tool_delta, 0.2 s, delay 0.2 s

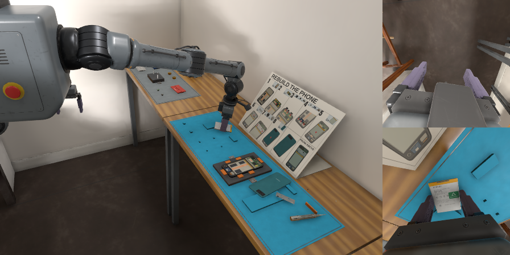R 180 731 1145, -12 99 2, -17 0 -98, 63. L -566 682 1167, 0 100 0, 98 0 18, 94. Base. Camera 1572, 2 55 84, 100 -3 0

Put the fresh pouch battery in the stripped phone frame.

R503515476500501496497 B500500500
